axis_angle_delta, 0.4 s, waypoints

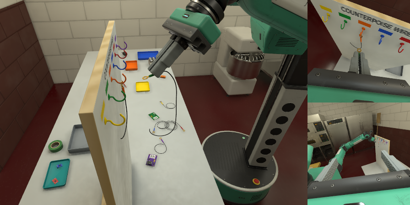R 348 -80 837, -1 100 -7, 100 1 -1, 110. L 548 728 554, 59 41 -70, 51 -85 -6, 3. Base. Camera 498 1070 727, 13 -79 -59, -99 -16 -1

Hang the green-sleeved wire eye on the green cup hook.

right position: 0.0 0.0 0.0; rotation: 0.30 -0.93 0.22 0.1
left position: 0.4 7.1 3.3; rotation: 0.02 0.27 0.96 3.8; gripper: 0.0
base: 0.0 0.0 0.0
